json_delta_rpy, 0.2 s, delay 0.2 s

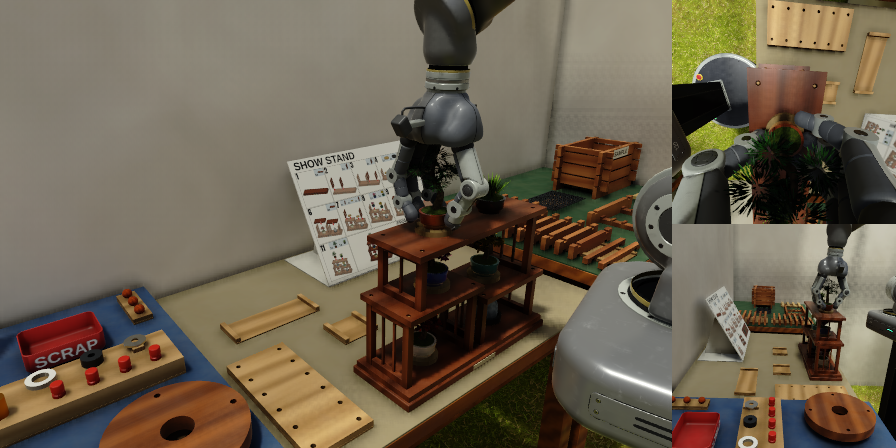R 392 -16 280, 4 0 -100, 97 -22 4, 42, tips 0 -33 175, 30 22 176, 0 32 178, -30 17 174. Base. Camera 61 625 524, 60 -72 -35, -78 -63 -3

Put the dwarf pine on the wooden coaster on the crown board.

{"arm": {"grip": 0.33, "thumb": {"thumb_x": 0.0, "thumb_y": -3.0, "thumb_z": 0.2}, "index": {"index_x": 0.0, "index_y": 3.6, "index_z": 0.1}, "middle": {"middle_x": 0.0, "middle_y": 3.3, "middle_z": 0.6}, "ring": {"ring_x": 0.0, "ring_y": 3.3, "ring_z": 0.6}}}
